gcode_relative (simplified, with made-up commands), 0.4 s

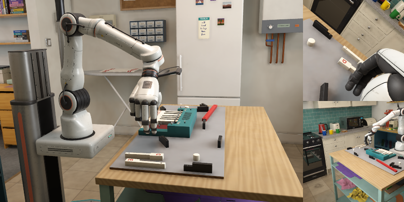R 499 -210 83, -2 1 -100, 4 -100 -1, 24, tips 21 44 177, 34 89 178, 9 89 178, -14 57 93, -30 55 85. Base. Camera 766 -1240 434, -24 94 -22, 97 24 -3

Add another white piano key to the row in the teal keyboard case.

G91 G1 X-2.5 Y-95.1 Z-5.2 A0.2 B-0.6 C0.1 S23.9
